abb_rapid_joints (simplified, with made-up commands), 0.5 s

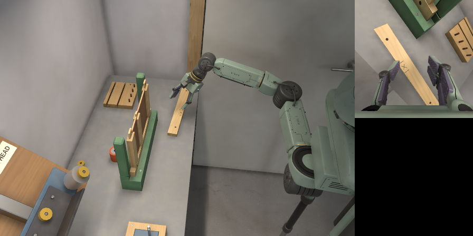R joints 85 103 -84 77 -66 72 -68, 754 -380 97, 46 17 -87, 79 -52 32, 67. Torso joints 613. Base. Camera 534 673 1059, 15 -69 -71, -97 -22 1
MoveAbsJ [84.9,102.5,-84.3,77.0,-65.7,72.0,-67.9], v10, fine, tool0;
g_MoveTo 67.3;
Set_torso [613.2];
Set_base [0.0,0.0,0.0];

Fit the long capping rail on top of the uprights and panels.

MoveAbsJ [73.4,105.2,-90.0,61.5,-69.2,85.8,-87.1], v150, fine, tool0;
